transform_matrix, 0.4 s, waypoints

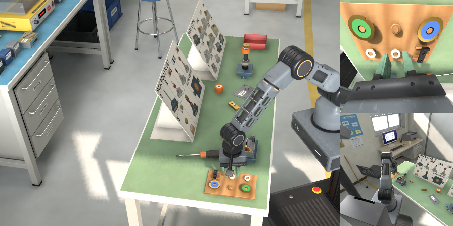R 545 106 864, -1 0 -100, 96 -29 -1, 30. Base. Camera 1055 1266 2142, -19 -77 -61, -96 28 -5
matrix: 0.290 0.957 -0.011 0.545 0.957 -0.290 -0.005 0.106 -0.008 -0.009 -1.000 0.864; gripper: 0.030
base: 0.000 0.000 0.000

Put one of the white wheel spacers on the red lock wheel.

matrix: 0.290 0.957 -0.011 0.544 0.957 -0.290 -0.005 0.106 -0.008 -0.009 -1.000 0.851
